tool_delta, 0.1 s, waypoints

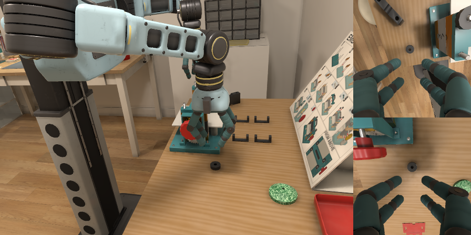R 52 349 550, 1 100 0, 96 -1 -27, 31, tips 19 -24 131, 19 23 131, -19 23 131, -19 -23 131. L 39 315 945, 1 100 -1, -43 0 -90, 32, tips 19 23 130, 19 -26 130, -19 -22 130, -19 22 130. Base. Camera 1257, -5 46 89, 99 10 0

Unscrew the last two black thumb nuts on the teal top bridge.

R516493457500500522503t500499500i500503501m500502501r500497501 L520512478500499555502t500502500i500500500m500498501r500502501 B500500500
